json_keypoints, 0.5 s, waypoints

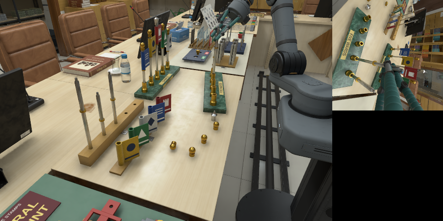R 476 -310 264, 47 60 -65, -5 75 66, 19. Base. Camera 293 848 535, 30 -80 -52, -93 -36 0
{"arm": {"points": [420.0, -381.4, 342.6, 476.8, -324.4, 251.5, 475.0, -295.2, 276.8]}, "base": [0.0, 0.0, 0.000]}

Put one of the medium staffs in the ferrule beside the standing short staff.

{"arm": {"points": [420.3, -381.2, 331.1, 477.0, -322.2, 241.8, 475.4, -297.1, 263.6]}, "base": [0.0, -0.2, 0.000]}
